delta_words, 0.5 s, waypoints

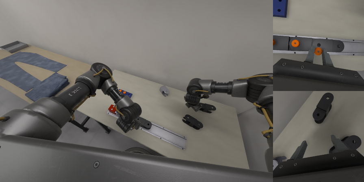R 442 642 353, 47 86 21, 41 0 -91, 82. L -1 650 240, 26 88 39, 83 0 -56, 24. Base. Camera 745, 0 79 62, 100 0 0

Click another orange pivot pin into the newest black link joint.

R right 108 down 4 away 26 cw 35 L close 12 B500500500
